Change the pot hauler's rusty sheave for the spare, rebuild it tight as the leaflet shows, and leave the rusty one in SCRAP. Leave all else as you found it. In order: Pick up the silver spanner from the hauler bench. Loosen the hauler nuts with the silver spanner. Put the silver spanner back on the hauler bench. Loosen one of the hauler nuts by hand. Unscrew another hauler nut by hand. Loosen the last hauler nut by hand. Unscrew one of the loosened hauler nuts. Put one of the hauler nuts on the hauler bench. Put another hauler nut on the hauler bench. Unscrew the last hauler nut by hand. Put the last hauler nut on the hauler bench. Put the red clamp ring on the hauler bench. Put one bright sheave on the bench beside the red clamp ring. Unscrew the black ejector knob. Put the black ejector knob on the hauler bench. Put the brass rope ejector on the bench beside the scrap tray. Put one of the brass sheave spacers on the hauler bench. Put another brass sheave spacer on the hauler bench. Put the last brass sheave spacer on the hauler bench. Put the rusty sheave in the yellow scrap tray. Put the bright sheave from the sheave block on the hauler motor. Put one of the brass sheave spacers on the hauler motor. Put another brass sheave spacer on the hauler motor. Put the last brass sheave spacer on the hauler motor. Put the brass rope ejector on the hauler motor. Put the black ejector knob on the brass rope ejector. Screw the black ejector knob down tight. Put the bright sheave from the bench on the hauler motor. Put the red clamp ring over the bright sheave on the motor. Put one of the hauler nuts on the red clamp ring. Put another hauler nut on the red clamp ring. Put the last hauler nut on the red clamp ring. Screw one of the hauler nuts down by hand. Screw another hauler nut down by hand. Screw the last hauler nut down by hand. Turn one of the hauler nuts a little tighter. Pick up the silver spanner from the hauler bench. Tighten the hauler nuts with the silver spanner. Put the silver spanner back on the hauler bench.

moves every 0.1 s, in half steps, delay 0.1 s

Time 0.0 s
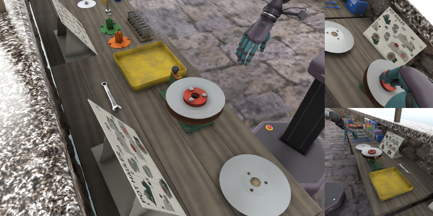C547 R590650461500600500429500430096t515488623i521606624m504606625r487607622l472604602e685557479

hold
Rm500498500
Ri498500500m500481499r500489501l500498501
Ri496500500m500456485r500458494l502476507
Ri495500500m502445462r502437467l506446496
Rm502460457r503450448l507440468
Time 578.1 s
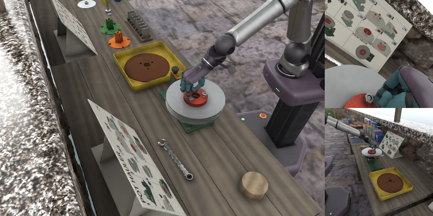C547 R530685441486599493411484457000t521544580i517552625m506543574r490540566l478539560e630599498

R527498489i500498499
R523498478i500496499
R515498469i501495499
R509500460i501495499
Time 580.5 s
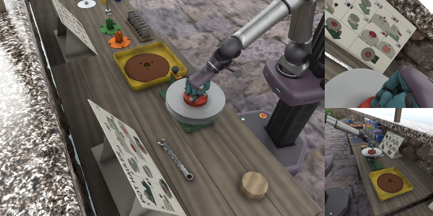C547 R534686435486599493411484456000t521544580i518542622m506543574r490540566l478539560e632599494

R472498517i499507503
R475498529
R480498540i499508503
R490498546i499505501
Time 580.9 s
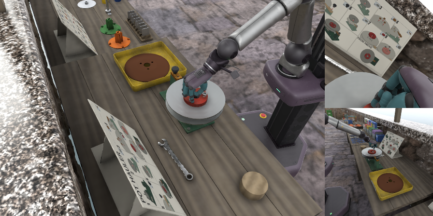C547 R531686434486599492412484456000t521544580i518546624m506543574r490540566l478539560e630600494

R507500539i499501500
R521498525i499500500
R526498512i500496499
R529498501i501496499
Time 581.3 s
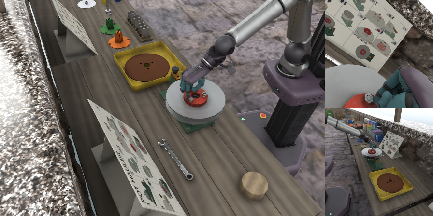C547 R530686441486599492411484457000t521544580i516553626m506543574r490540566l478539560e630599498

R527498489i501496499
R523498478i500500501
R517498469i500498499
R509498460i500497499
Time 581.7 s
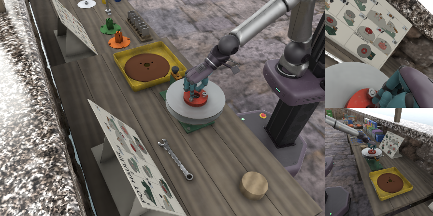C547 R534686442486599493411484457000t521544580i517548624m506543574r490540566l478539560e633598497

R496496462i500501500
R482500479i500501500
R477498494
R472498505i499505502
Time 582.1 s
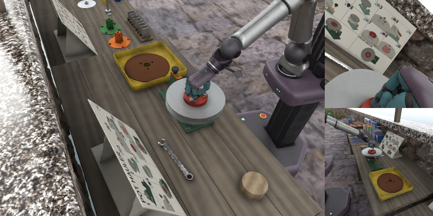C547 R534686435486599493411484456000t521543580i518543623m506543574r490540566l478539560e632599494

R473498519i499507502
R477498530
R482498540i499504501
R494504546i499504501
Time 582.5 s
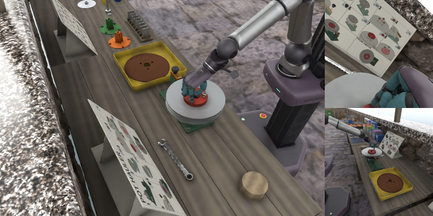C547 R530685435486599492412484456000t521543580i518546624m506543574r490540566l478539560e630600494

R510506533
R521506525i499504501
R526502512i499504501
R531498503
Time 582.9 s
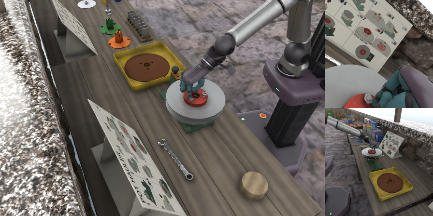C547 R530686441486599492411484457000t521544580i517546624m506543574r490540566l478539560e630599498

R527498489
R523498480i499506502
R515498471
R508498464i499505502
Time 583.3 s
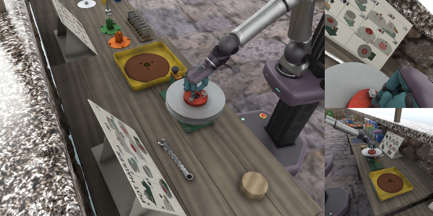C547 R534686441486599493411484457000t521544580i517546624m506543574r490540566l478539560e633598497

R497500460i499505502
R489500461
R484500464i498509503
R481498471i498510503
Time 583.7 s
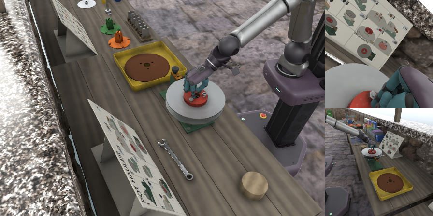C547 R533686440486599494411485458000t521544580i518541622m506543574r490540566l478539560e632599495

R480498481i498512504
R482496491i497516506
R490496502i496520509
R498496511i495523510
